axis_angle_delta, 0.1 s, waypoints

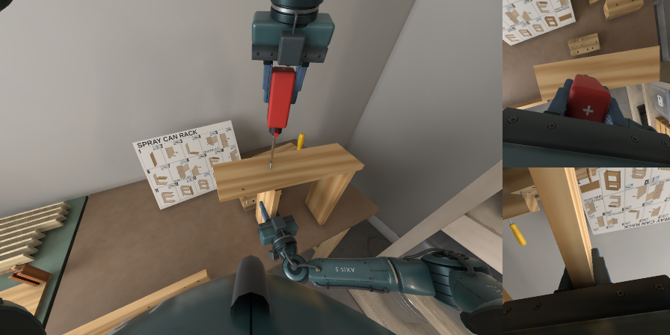R 450 -50 162, 95 30 -1, -30 95 2, 18. L 456 -58 519, 26 0 -97, -7 -100 -2, 42. Base. Head 0 42. Camera 112 0 636, 74 0 -67, 0 -100 0

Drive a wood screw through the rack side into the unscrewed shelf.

right position: 0.0 -0.1 -0.6; rotation: -0.84 0.54 0.04 1.7; gripper: 0.0
left position: 0.1 0.0 0.1; rotation: -1.00 -0.02 -0.07 0.8; gripper: 3.2
base: 0.0 0.0 0.0
head: 0.3 0.0
